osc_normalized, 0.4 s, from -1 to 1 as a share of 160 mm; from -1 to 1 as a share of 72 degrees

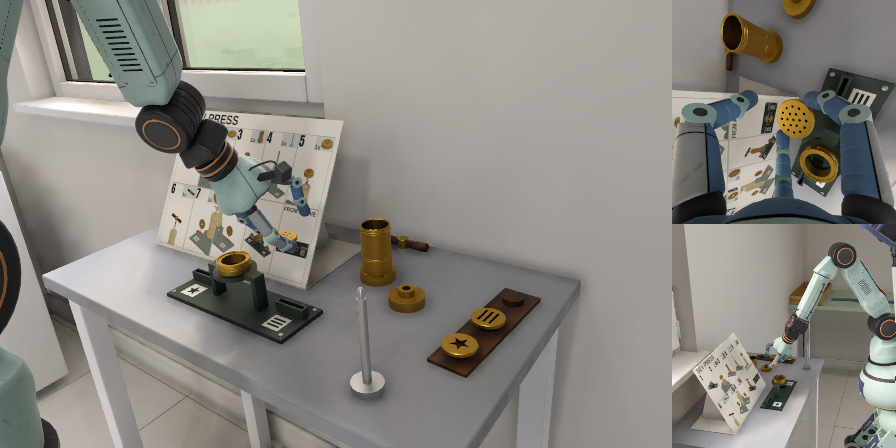R 479 31 134, 51 -26 -82, -72 40 -57, 57, tips 0 -41 147, 30 16 148, -30 16 149. Base. Camera -165 -443 470, 79 47 -39, 48 -88 -8

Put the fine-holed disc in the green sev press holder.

[-0.156, 0.442, 0.018, -0.005, -0.011, 0.072, 0.41, 0.000, 0.000, 0.000, 0.000, 0.000, 0.000, 0.000, 0.000, 0.000, 0.000, 0.000, 0.000]
